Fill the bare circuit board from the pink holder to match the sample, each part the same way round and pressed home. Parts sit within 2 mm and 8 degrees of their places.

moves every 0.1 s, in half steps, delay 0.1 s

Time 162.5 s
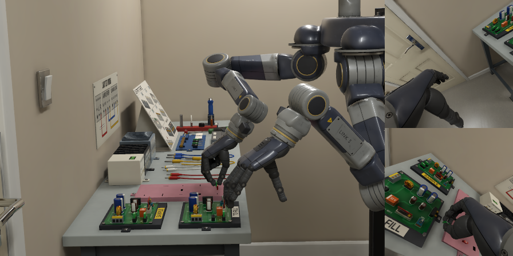C510 R515615705501600500400501505000t515539624i524554625m507554625r490543556l478542551e520540776 L533594586500600500599500513096t515512623i521394624m504394625r487393622l472396602e609596608

R493498400500500496500e483518404
R493498400e491518404
R493500402498500498500e496512408
R494500408e502512414
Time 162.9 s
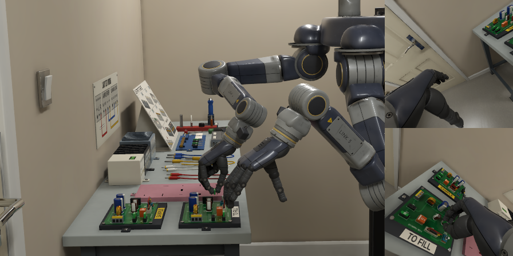C510 R513615685504600500400504505000t515539624i524554625m507554625r490543556l478542551e518543760 L533594586500600500599500513096t515512623i521394624m504394625r487393622l472396602e609596608

R494500416498500498500e506508422
R494504428e510508430
R494506440e512510442
R498514460500500500500e510510460
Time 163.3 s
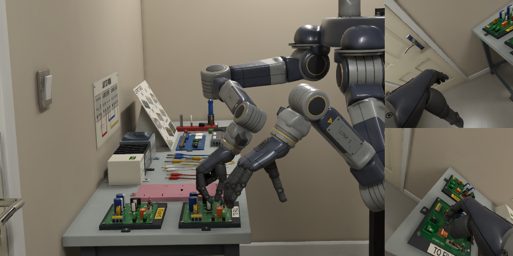C510 R512616665505600500400505505000t515539624i524554625m507554625r490543556l478542551e520545739 L533594586500600500599500513096t515512623i521394624m504394625r487393622l472396602e609596608

R500518478
R500518492
R500514500
hold
